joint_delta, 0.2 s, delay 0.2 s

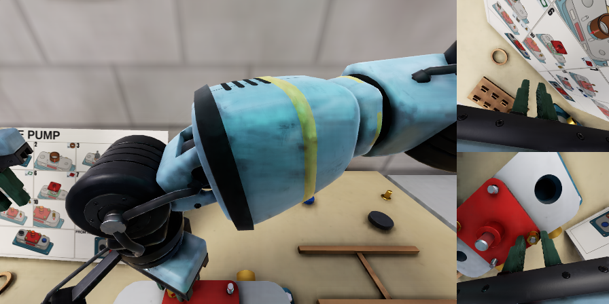R joints 152 -1 -99 104 -63 75 123, 348 86 100, 0 0 -100, 39 92 0, 26. L joints 148 70 -87 109 106 -111 -108, 441 386 186, 1 0 -100, 50 -87 0, 14. Torso joints 304. Base. Camera 236 0 408, 86 0 -51, 0 -100 0

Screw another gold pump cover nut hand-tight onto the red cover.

R509515521489516531454508 L500499500500500500500500 B500500500
